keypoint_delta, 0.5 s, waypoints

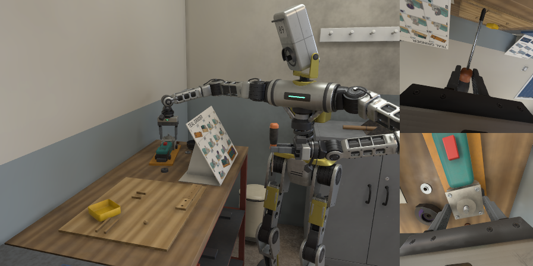R -182 505 1722, 0 100 0, -100 0 8, 73. L 266 369 1105, -99 0 16, -16 0 -99, 26. Base. Camera 584, 0 27 96, 100 1 0

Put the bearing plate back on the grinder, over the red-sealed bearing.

R500501497489499502509499500 L500500500504499526496500475 B500500500
